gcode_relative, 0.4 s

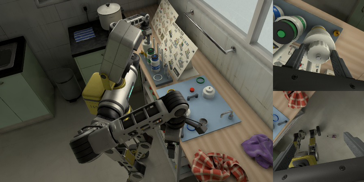R 368 -270 479, 0 0 -100, 0 -100 0, 110. L 6 720 195, 0 1 -100, -68 73 0, 57. Base. Camera 412 -639 1158, -26 63 -74, 96 26 -12

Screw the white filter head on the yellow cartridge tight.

T2 G91 G1 X0.1 Y-0.3 Z-0.2 A0.0 B0.1 C0.3 S40.5
